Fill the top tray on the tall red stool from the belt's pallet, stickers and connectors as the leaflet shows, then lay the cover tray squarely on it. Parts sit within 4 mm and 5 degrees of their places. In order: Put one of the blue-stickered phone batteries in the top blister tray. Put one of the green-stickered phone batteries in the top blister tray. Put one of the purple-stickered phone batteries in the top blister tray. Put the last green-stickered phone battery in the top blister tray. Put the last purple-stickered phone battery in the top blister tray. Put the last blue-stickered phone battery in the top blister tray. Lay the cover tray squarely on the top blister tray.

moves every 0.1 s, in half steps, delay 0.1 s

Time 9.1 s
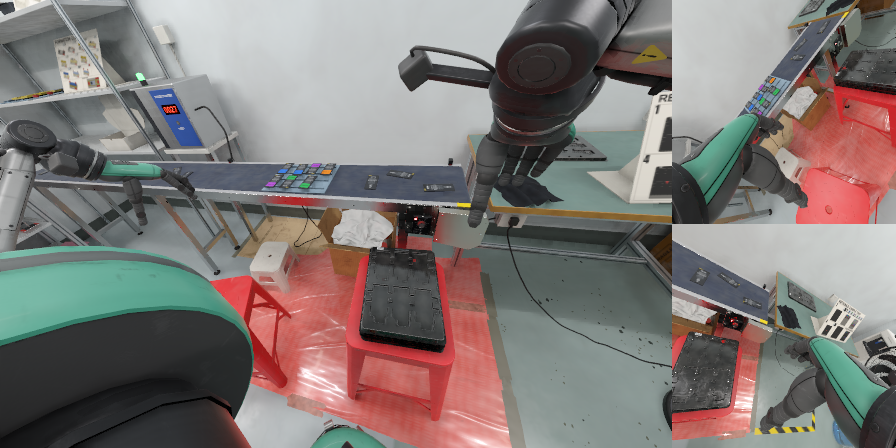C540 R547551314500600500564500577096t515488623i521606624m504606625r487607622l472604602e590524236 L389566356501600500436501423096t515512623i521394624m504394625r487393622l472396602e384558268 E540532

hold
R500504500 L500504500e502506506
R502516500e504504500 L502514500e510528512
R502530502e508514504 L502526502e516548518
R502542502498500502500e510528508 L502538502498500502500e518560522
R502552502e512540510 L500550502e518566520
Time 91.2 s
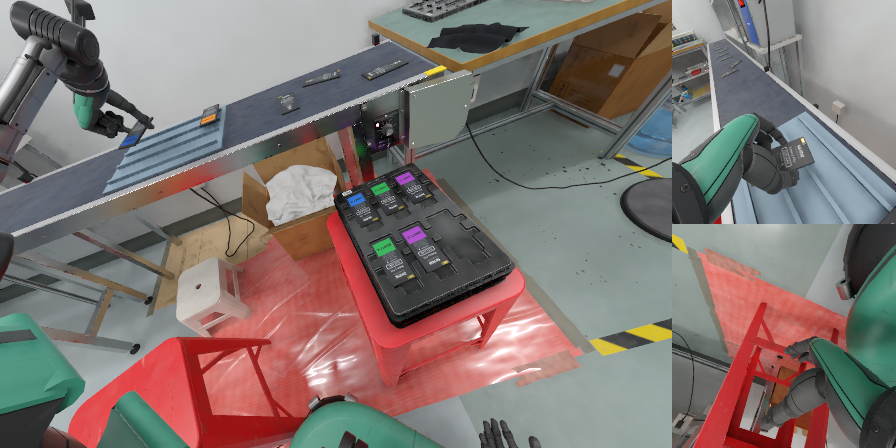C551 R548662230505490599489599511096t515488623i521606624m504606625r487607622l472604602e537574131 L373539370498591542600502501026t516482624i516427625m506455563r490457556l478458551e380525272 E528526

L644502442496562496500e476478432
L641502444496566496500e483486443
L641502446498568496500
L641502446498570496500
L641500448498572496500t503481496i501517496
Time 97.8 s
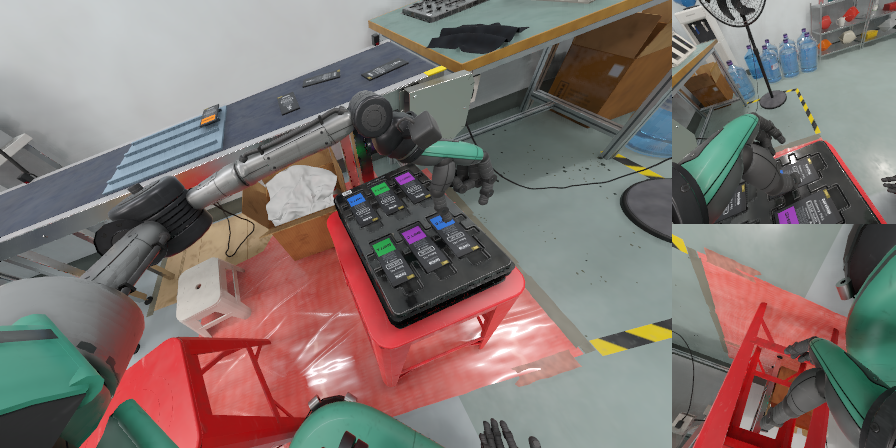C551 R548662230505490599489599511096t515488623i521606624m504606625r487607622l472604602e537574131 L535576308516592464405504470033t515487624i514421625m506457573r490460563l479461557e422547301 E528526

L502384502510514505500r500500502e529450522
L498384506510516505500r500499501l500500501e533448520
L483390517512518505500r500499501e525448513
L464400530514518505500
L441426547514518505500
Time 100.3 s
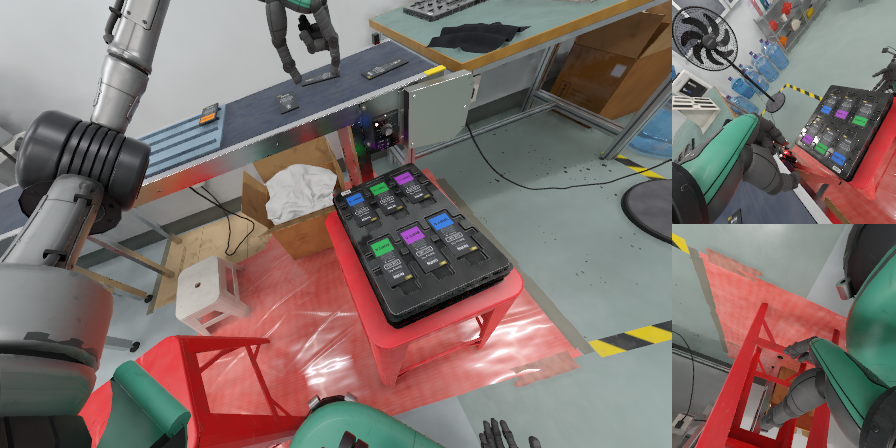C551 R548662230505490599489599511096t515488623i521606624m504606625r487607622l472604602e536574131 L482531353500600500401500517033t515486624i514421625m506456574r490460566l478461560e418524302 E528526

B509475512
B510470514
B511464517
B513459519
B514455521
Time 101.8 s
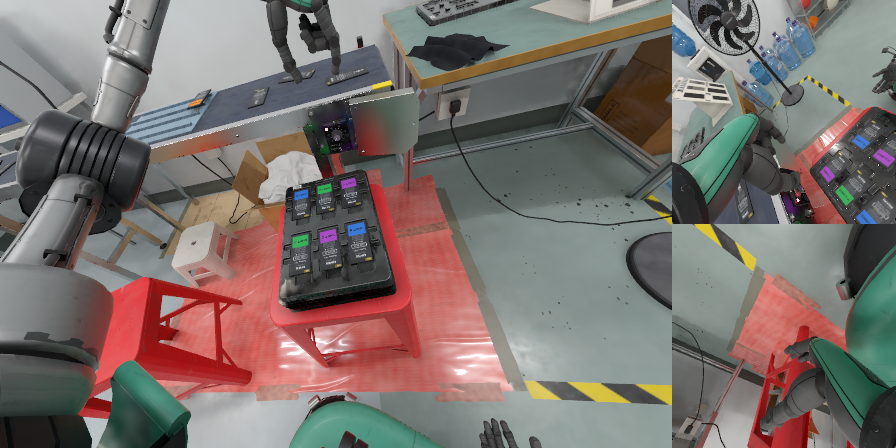C551 R548662230505490599489599511096t515488623i521606624m504606625r487607622l472604602e533574130 L483531353500600500401500517033t515486624i514421625m506456574r490460566l478461560e416524303 E528526

B525427534
B525427534
B526428534
B525428534
B525429534
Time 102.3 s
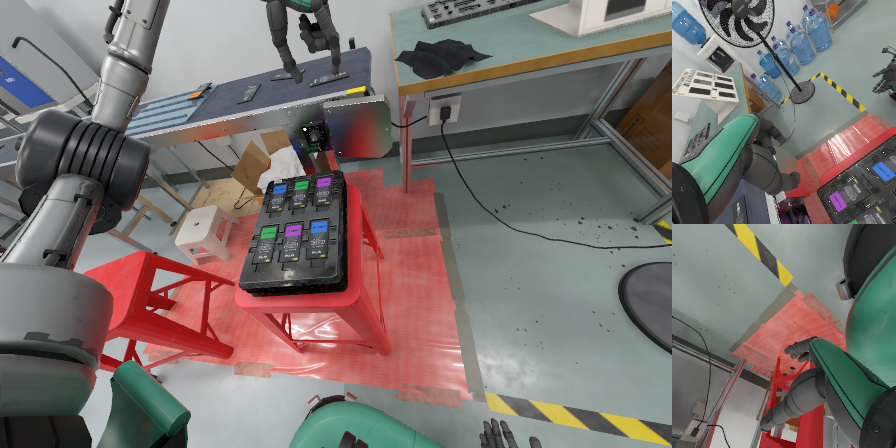C551 R548662229505490599489599511096t515488623i521606624m504606625r487607622l472604602e533574130 L483531353500600500401500517033t515486624i514421625m506456574r490460566l478461560e416524303 E528526

B524430533
B524431532
B523433531
B522436530
B521439529
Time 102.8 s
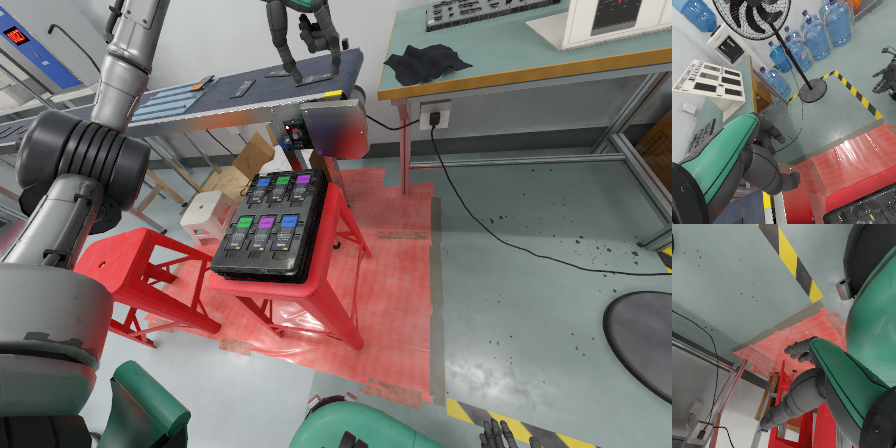C551 R548662229505490599489599510096t515488623i521606624m504606625r487607622l472604602e533574130 L483531353500600500401500517033t515486624i514421625m506456574r490460566l478461560e416524303 E528526

B520442528
B519445526
B517449524
B516453522
B515457520
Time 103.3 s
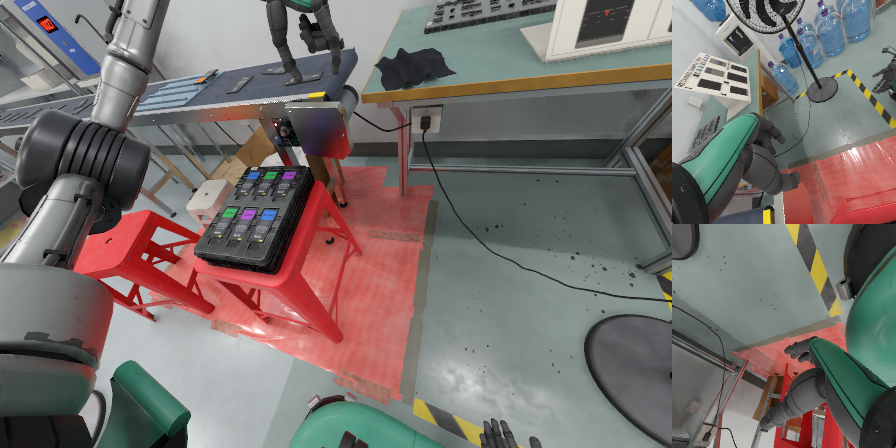C551 R548662229505490599489599510096t515488623i521606624m504606625r487607622l472604602e534574130 L483531353500600500401500517033t515486624i514421625m506456574r490460566l478461560e416524302 E528526

B513461518
B511466516
B509472513
B508477511
B506481509
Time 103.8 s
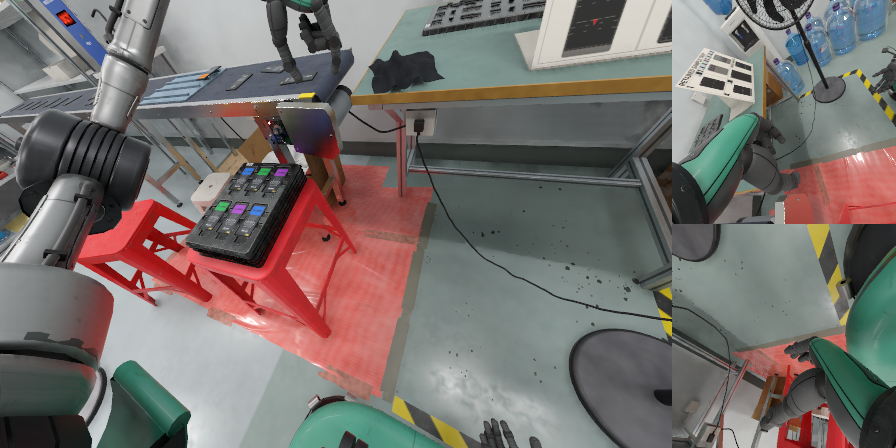C551 R548662229505490599489599511096t515488623i521606624m504606625r487607622l472604602e536574130 L483531353500600500401500517033t515486624i514421625m506456574r490460566l478461560e417524302 E528526

B504486506
B502492503
hold
hold
hold
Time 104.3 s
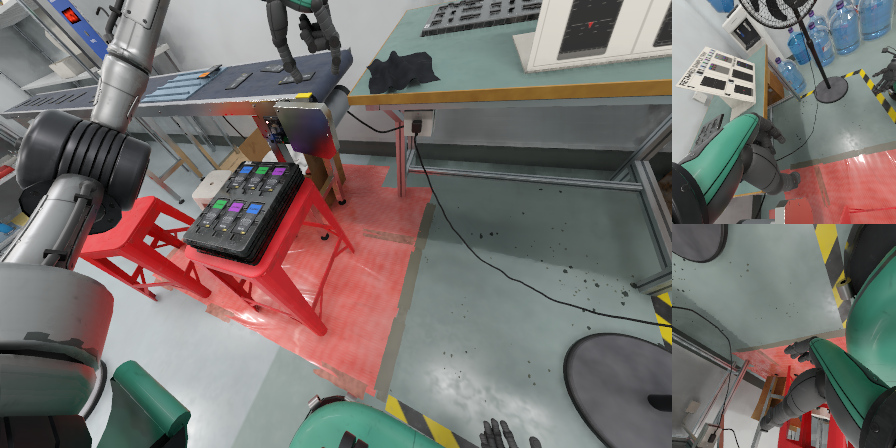C551 R548662229505490599489599510096t515488623i521606624m504606625r487607622l472604602e538574130 L483531353500600500401500517033t515486624i514421625m506456574r490460566l478461560e418524302 E528526

hold
hold
B501500499
B503501498
B507502496
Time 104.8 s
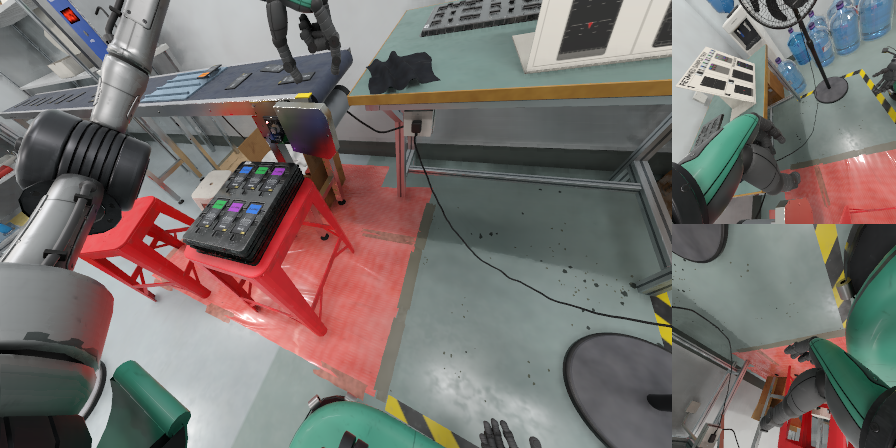C551 R548662229505490599489599511096t515488623i521606624m504606625r487607622l472604602e538574130 L483531353500600500401500517033t515486624i514421625m506456574r490460566l478461560e418524301 E528526

B511503494
B514504491
B517505489
B520506488
B523507486
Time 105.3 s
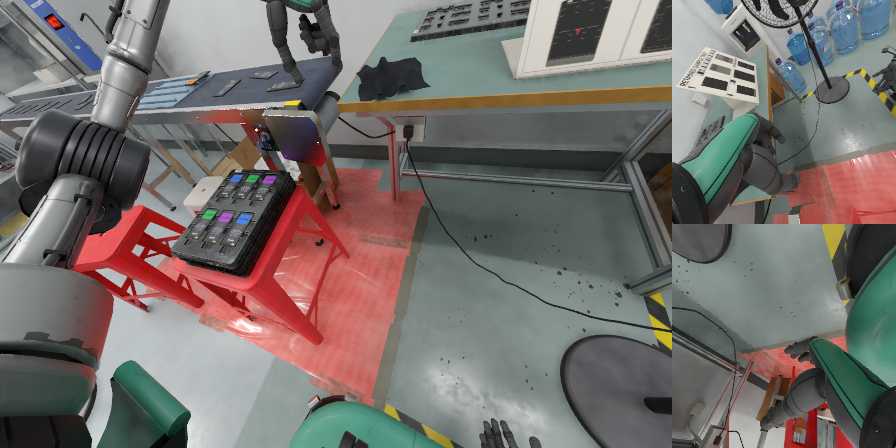C551 R548662229505490599489599511096t515488623i521606624m504606625r487607622l472604602e538574130 L483531353500600500401500517033t515486624i514421625m506456574r490460566l478461560e417524300 E528526

B526507483
B529508482
B531509481
B533509479
B535509477
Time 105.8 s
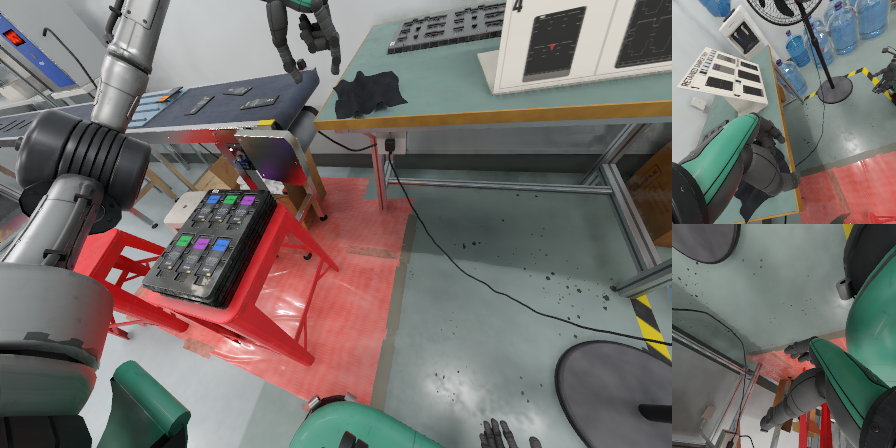C551 R548662229505490599489599510096t515488623i521606624m504606625r487607622l472604602e538574129 L483531353500600500401500517033t515486624i514421625m506456574r490460566l478461560e417524299 E528526

B538510476
B541511474
B541511475
B542512475
B542512474
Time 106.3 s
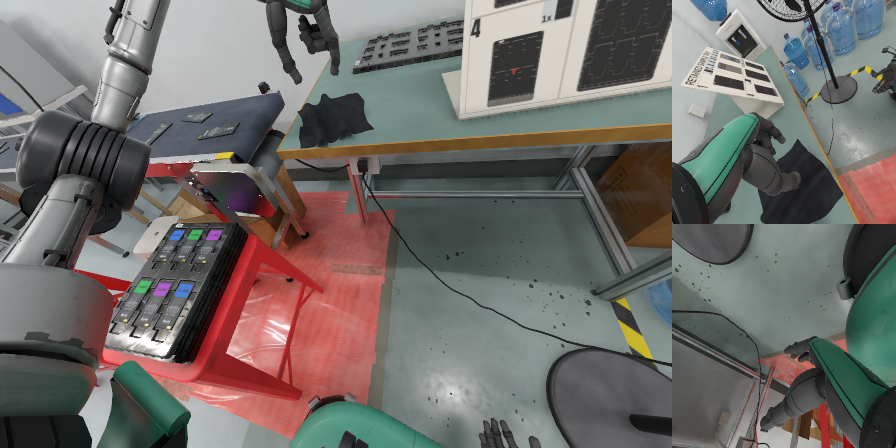C551 R548662230505490599489599510096t515488623i521606624m504606625r487607622l472604602e537574129 L482531353500600500401500517033t515486624i514421625m506456574r490460566l478461560e416524299 E528526

B543511473
B544511472
B544512472
B543512473
B543512474
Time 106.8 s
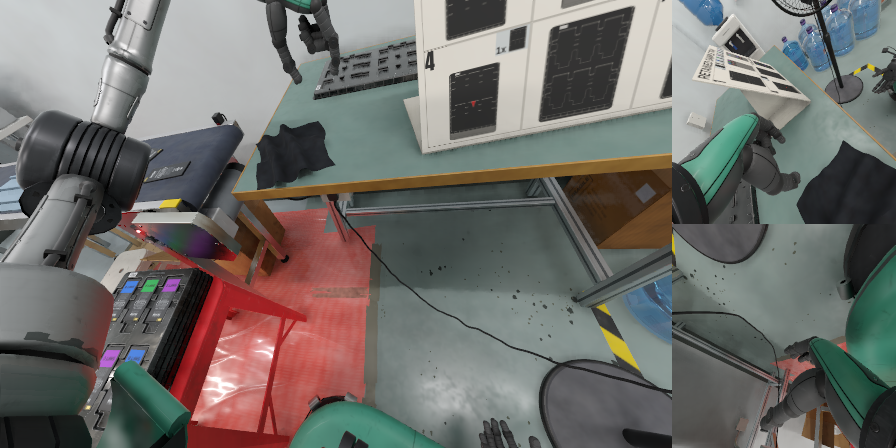C551 R547662230505490599489599511096t515488623i521606624m504606625r487607622l472604602e537574129 L482531353500600500401500517033t515486624i514421625m506456574r490460566l478461560e416524299 E528526

B543511473
B542511473
B540511475
B539511476
B537510477
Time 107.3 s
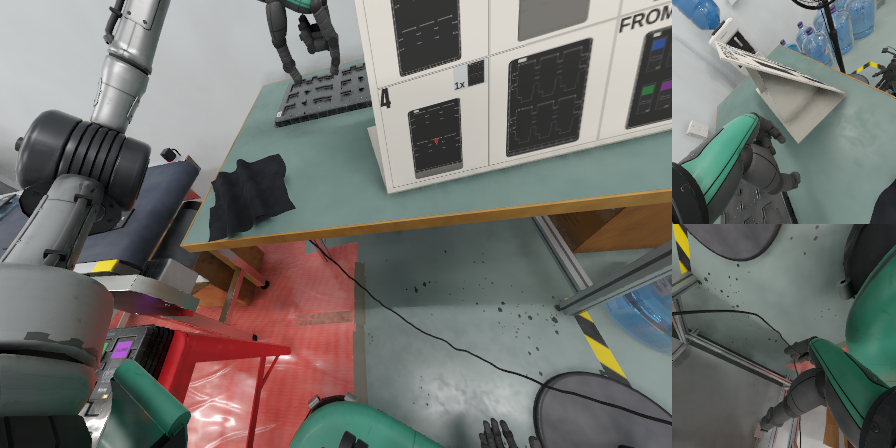C551 R547662230505490599489599511096t515488623i521606624m504606625r487607622l472604602e537574129 L482531353500600500401500517033t515486624i514421625m506456574r490460566l478461560e416525300 E528526

B535509478
B533509479
B531509481
B528508483
B525507484
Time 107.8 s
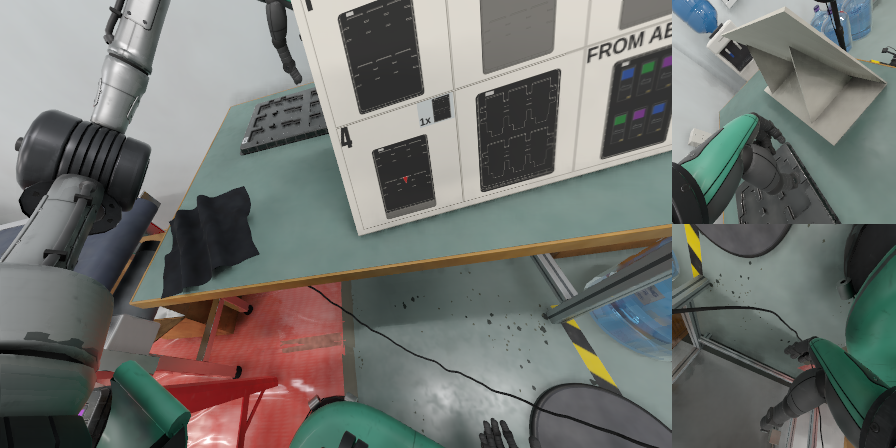C551 R547662230505490599489599511096t515488623i521606624m504606625r487607622l472604602e537574129 L482531353500600500401500517033t515486624i514421625m506456574r490460566l478461560e417524300 E528526

B522507485
B519506487
B516505489
B512504492
B509504495
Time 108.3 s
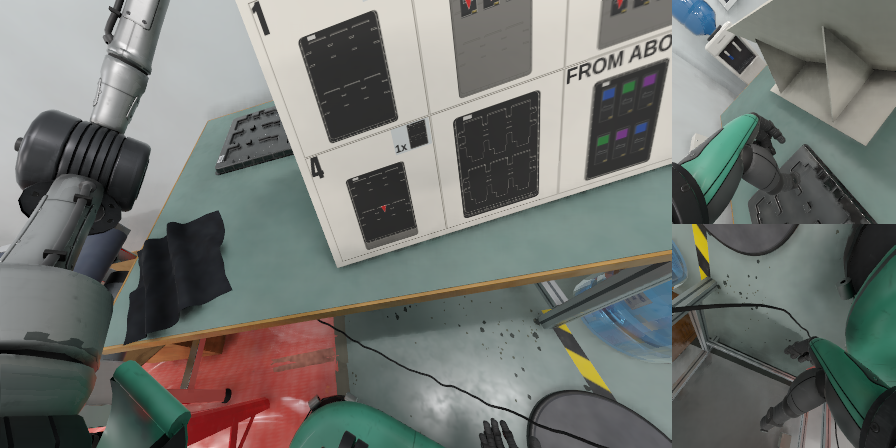C551 R547662230505490599489599510096t515488623i521606624m504606625r487607622l472604602e537574130 L482531353500600500401500517033t515486624i514421625m506456574r490460566l478461560e417524301 E528526

B505503497
hold
hold
hold
hold
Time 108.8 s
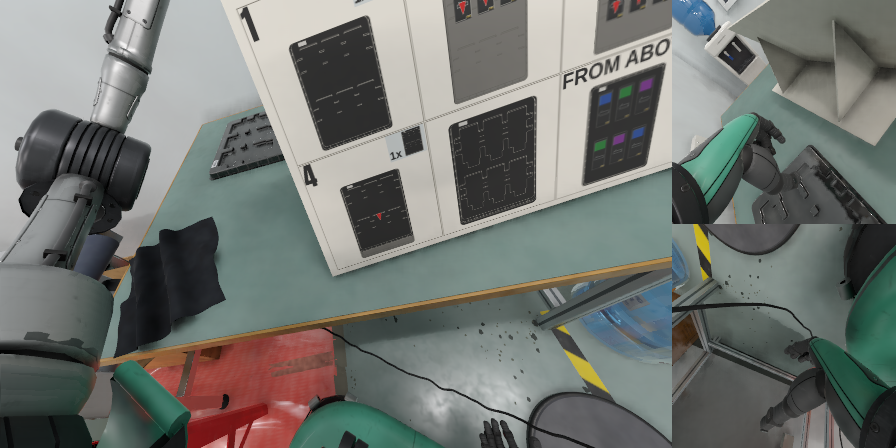C551 R548662230505490599489599511096t515488623i521606624m504606625r487607622l472604602e537574130 L483531353500600500401500517033t515486624i514421625m506456574r490460566l478461560e418524302 E528526

hold
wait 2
E506496
E526482
E548466
E558458
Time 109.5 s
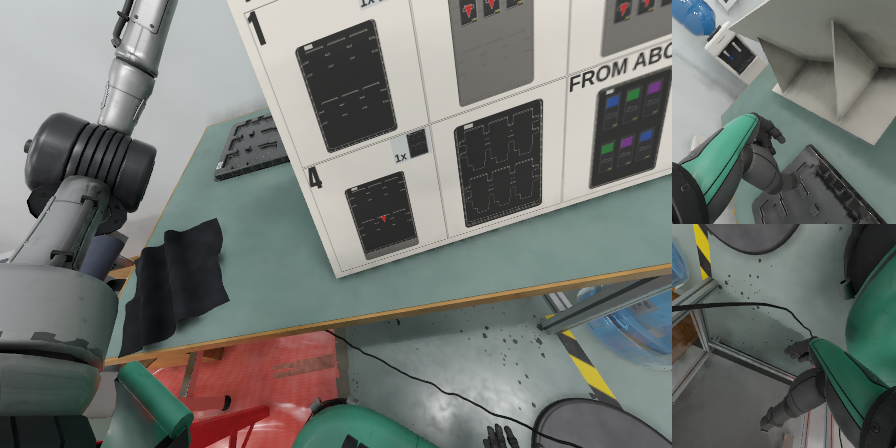C550 R548663228507490599489599511096t515488623i521606624m504606625r487607622l472604602e535574129 L486531353500600500402500520033t515486624i514421625m506456574r490460566l478461560e420525303 E530525

E547467
hold
hold
hold
hold
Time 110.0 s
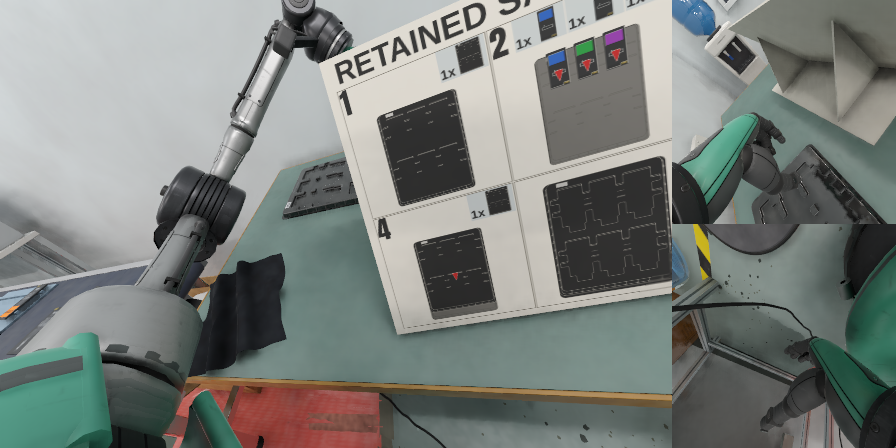C537 R546668216527490596492599513096t515488623i521606624m504606625r487607622l472604602e514579122 L511536351500600500408500539033t515486624i514421625m506456574r490460566l478461560e436530316 E542516

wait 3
Lt499502500i500497500
Lt499509501i500489501
Lt500518500i501481500
Lt500522498i501479498
Lt501517498i501486498
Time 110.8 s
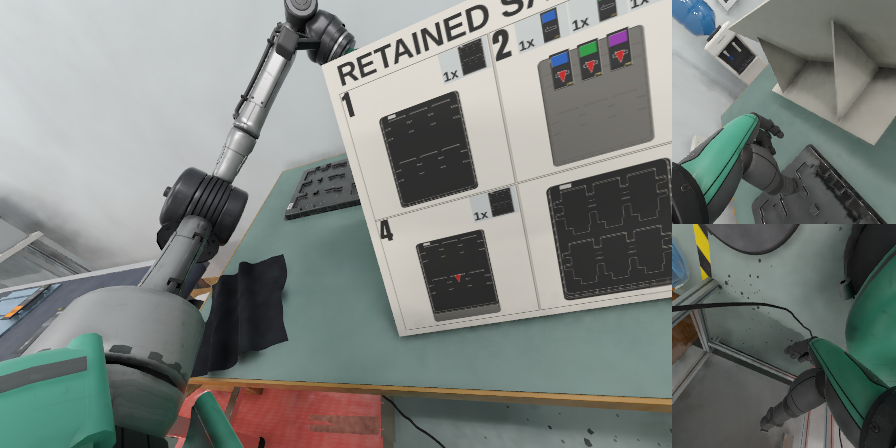C537 R546668216528490596492599513096t515488623i521606624m504606625r487607622l472604602e514579122 L511536351500600500408500539054t515499625i515405626m506456574r490460566l478461560e436530316 E542516

Lt500509498
hold
hold
L483502513500498500500t500494502i500501501
L464504527500494500500t500489502i499506502
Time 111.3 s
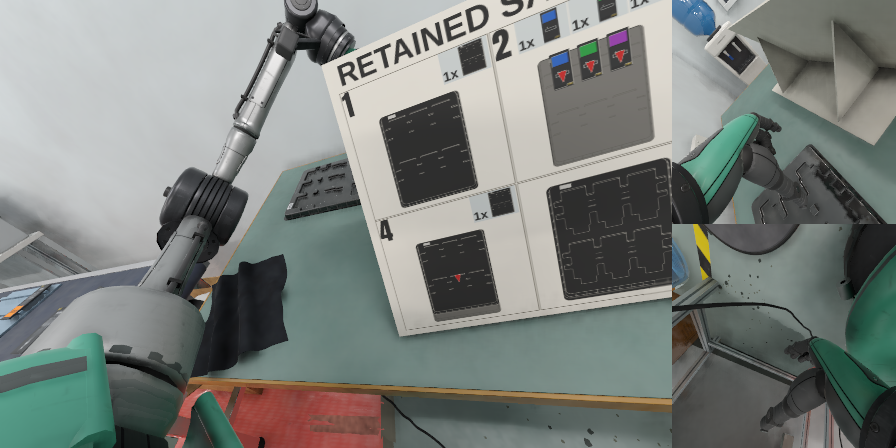C537 R546668216528490596492599513096t515488623i521606624m504606625r487607622l472604602e514579122 L511536351500600500408500539072t515512623i515395624m506456574r490460566l478461560e436530316 E542516

L445506544500490500500t500486501i499511501
L434508553500488500500i500512500
L425514561500484500500i500510496
L419522564502480500500i500510488
L423542559502478500500t500508499i501512483
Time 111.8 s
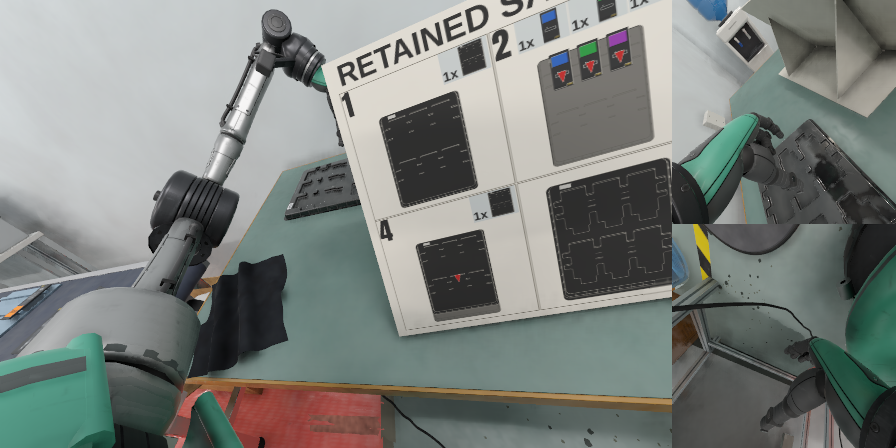C537 R546668216528490596492599513096t515488623i521606624m504606625r487607622l472604602e514579122 L496539365500600500404500528046t515495626i515412623m506456574r490460566l478461560e433529316 E542516

L436558549502480500500t500513498i501510487
L455566535500486502500i501510494e473516490
L470562524500492502500t500494500i499499503l501500500
L483548515502496500500t501475501i501506499m500500498r500500498l501500498
L487534509t500496500i501504499m500500501r500500501l501500500
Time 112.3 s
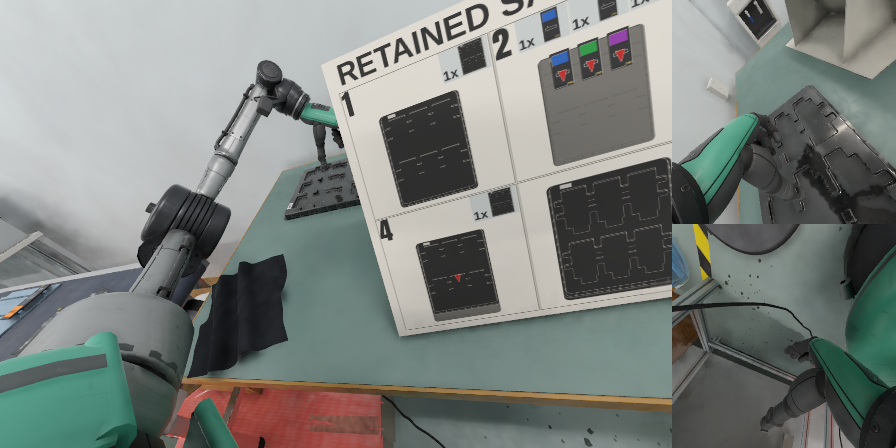C537 R546668216528490596492599513096t515488623i521606624m504606625r487607622l472604602e514579122 L485553376500600500401500516046t515502625i516425610m506456574r490460566l479461560e427533314 E542516

L494518504t500500499r500500501
Lt500502495l500500501
Lt501491488
Lt501487483
Lt500489486
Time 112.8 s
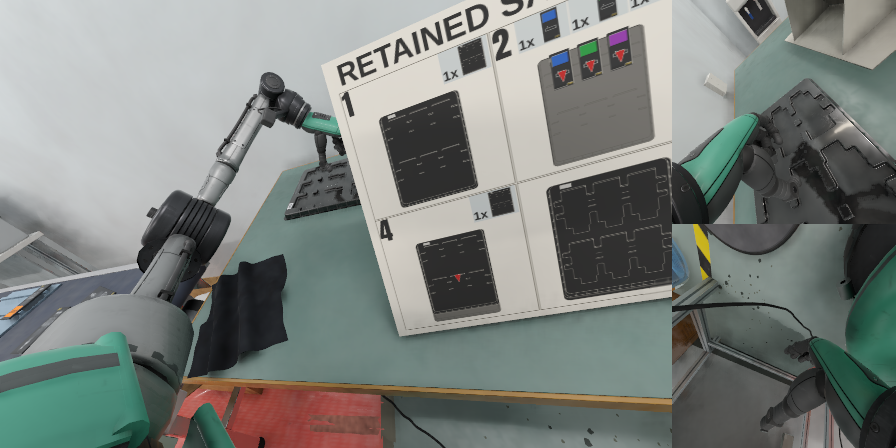C537 R546668216528490596492599513096t515488623i521606624m504606625r487607622l472604602e514579122 L484556377500600501401500515031t516489617i517430608m506456575r490460566l479461560e425535314 E542516

Lt500491493
Lt499496500i500504498m500500499
Lt501491499i502512495m500500497r500500497l500500498
Lt501499499i500499500m500501500r499500500l500501500
L498502502t501499499m500500501r500500501l500500501
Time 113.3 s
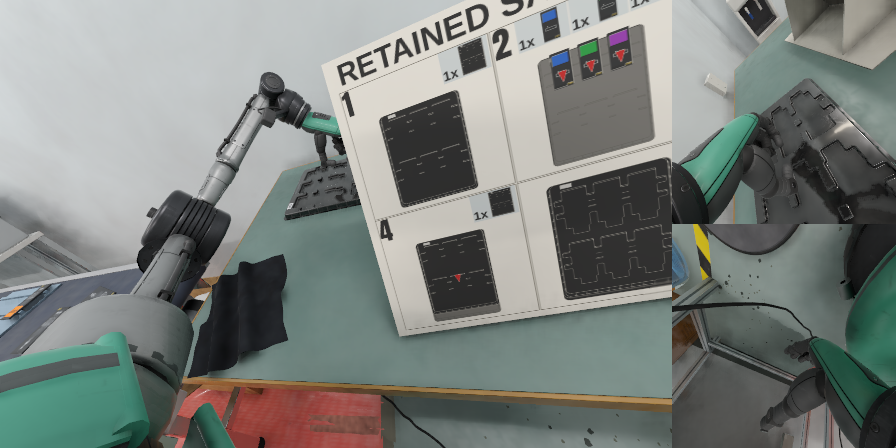C537 R546668216528490596492599513096t515488623i521606624m504606625r487607622l472604602e514579122 L484556377500600501401500515013t516475607i518437605m506456573r490460565l479461559e425535314 E542516

L498504502l500500501
L500516500
L500532498
L500542498
L500540500
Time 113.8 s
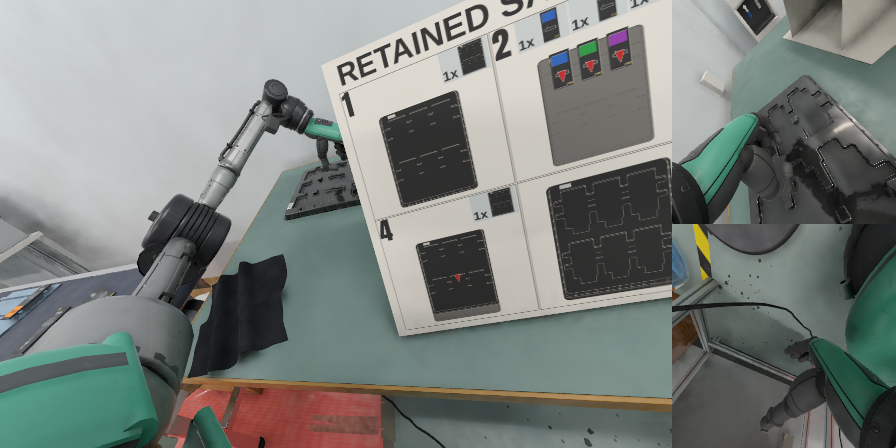C537 R546668216528490596492599513096t515488623i521606624m504606625r487607622l472604602e514579122 L484561377500600500401500515018t517476607i517430607m506456574r490460566l478461560e424536314 E542516

L500532500
L498524500
L498514500
hold
hold
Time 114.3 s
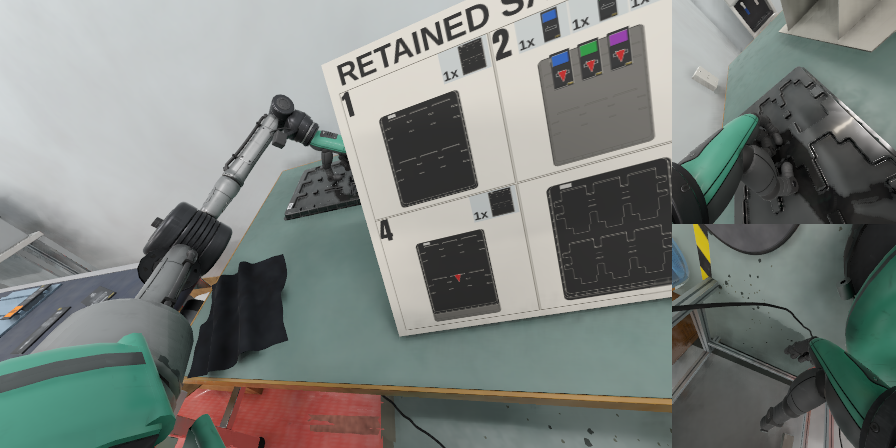C537 R546668216528490596492599513096t515488623i521606624m504606625r487607622l472604602e514579122 L484567377500600500401500515017t517476607i517430607m506456574r490460566l478461560e423539313 E542516

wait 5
Li499500501
hold
hold
Lt500495500i500505500
Li501505500
Li501505500
hold
L498502500i500499500
Lt500499500
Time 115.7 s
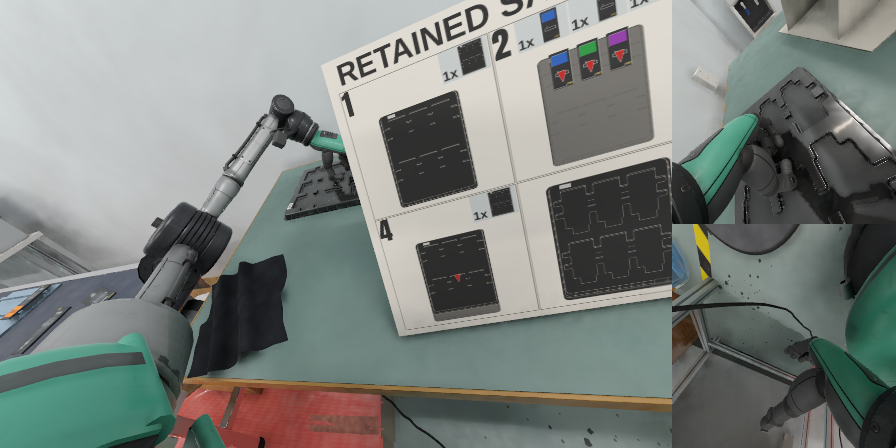C537 R546668216528490596492599513096t515488623i521606624m504606625r487607622l472604602e514579122 L484567377500600500401500515010t517471607i518435608m506456574r490460566l478461560e423539313 E542516

Lt501498500
Lt501497500
Lt500498498i500504499m500500499r500500499l501500499
Lt501495497i501507497m500500497r500500497l501500497
Lt501493496i502509496
Lm500500497r500500497l501500497
Lt500492497i501509497m500500497r500500497l501500497
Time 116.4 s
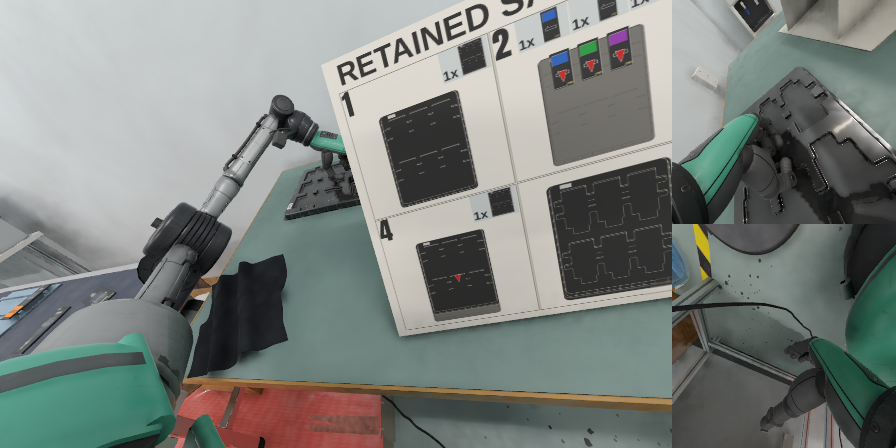C537 R546668216528490596492599513096t515488623i521606624m504606625r487607622l472604602e514579122 L484567376500600500401500515008t518469606i518435607m506456571r490460563l479461557e422539313 E542516

Lm500500497r500500497
Lm500500497r500500497l500500498
Lm500500497r500500497l500500498
L498496502
L498486502m500500497r500499498l500499498
